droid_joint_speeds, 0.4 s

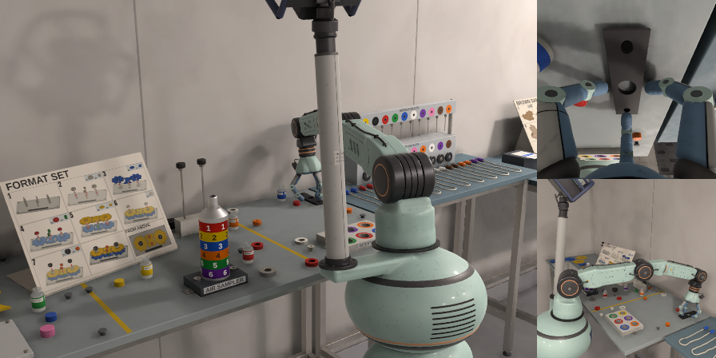R joints 4 69 28 -2 87 106, 634 -56 861, -21 -4 -98, -32 -94 11, 57, tips 0 -37 138, 31 18 138, -31 18 138. Torso joints 269. Base. Camera -1315 816 1539, 90 -33 -27, -35 -94 -2

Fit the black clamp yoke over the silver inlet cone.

[0.00, 0.01, 0.02, 0.00, -0.03, 0.00, 0.66, 0.000, 0.008, -0.002, -0.006, -0.004, 0.001, 0.008, -0.004, 0.001, 0.000, 0.000, 0.000, 0.000]
